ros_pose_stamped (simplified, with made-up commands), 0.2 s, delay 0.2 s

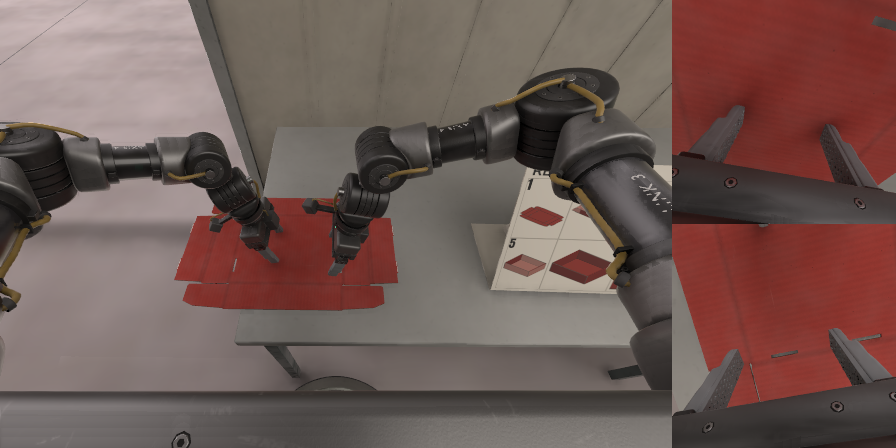R 452 4 862, 1 26 -97, 100 -1 1, 90. L 503 153 817, -1 -26 -97, 100 -1 0, 80. Base. Head 0 55. Camera 120 -1 1447, 58 0 -82, 0 -100 0
right_pose: {position: {x: 0.4521, y: 0.0043, z: 0.8620}, orientation: {x: -0.704, y: -0.698, z: -0.095, w: 0.090}}
right_gripper: {position: 0.0896}
left_pose: {position: {x: 0.5033, y: 0.1526, z: 0.8169}, orientation: {x: 0.706, y: 0.696, z: -0.095, w: 0.092}}
left_gripper: {position: 0.0797}
base: {forward: 0.0000, left: 0.0000, turn_left: 0.000}
head: {pan: -0.001, tilt: 0.959}

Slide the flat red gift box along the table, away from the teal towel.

right_pose: {position: {x: 0.4906, y: 0.0113, z: 0.8611}, orientation: {x: -0.704, y: -0.698, z: -0.095, w: 0.090}}
left_pose: {position: {x: 0.5426, y: 0.1542, z: 0.8247}, orientation: {x: 0.705, y: 0.697, z: -0.093, w: 0.092}}
left_gripper: {position: 0.0800}
